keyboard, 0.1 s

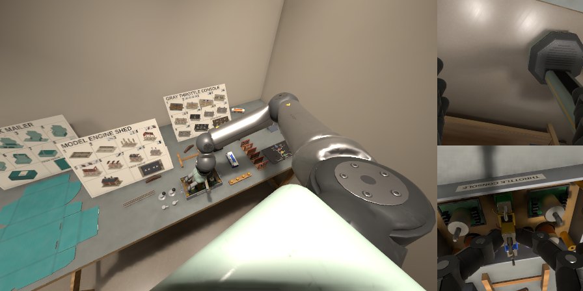R -86 681 357, -17 97 17, -91 -9 -40, 9, tips 0 -15 144, 23 77 145, 0 11 146, -23 79 145. L -547 358 -134, 0 100 0, 82 0 57, 126, tips 0 76 145, 23 -74 147, 0 -74 147, -23 -74 147. Base. Head -34 49. Camera 741, 0 75 66, 100 0 0

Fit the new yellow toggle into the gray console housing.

R> f1 x9
